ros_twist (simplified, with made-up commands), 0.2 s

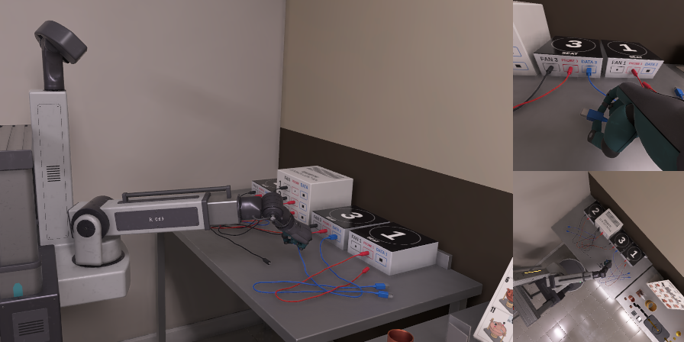R 673 -164 44, 10 50 -86, 95 -31 -7, 0, tips 18 35 104, 20 60 104, 7 32 74, -8 28 68, -16 30 58. Base. Camera -96 -1541 683, 40 89 -24, 92 -40 3

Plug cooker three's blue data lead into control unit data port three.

twist: {linear: {x: 0.055, y: 0.132, z: 0.048}, angular: {x: 0.01, y: 0.02, z: -0.64}}
gripper: {position: 0.000}
thumb: {thumb_x: 0.002, thumb_y: 0.020, thumb_z: -0.007}
index: {index_x: 0.000, index_y: -0.016, index_z: -0.011}
middle: {middle_x: 0.000, middle_y: 0.000, middle_z: 0.000}
ring: {ring_x: 0.000, ring_y: 0.001, ring_z: -0.005}
little: {little_x: -0.002, little_y: 0.003, little_z: -0.005}
cmd_vel: {linear: {x: 0.000, y: 0.000}, angular: {z: 0.00}}
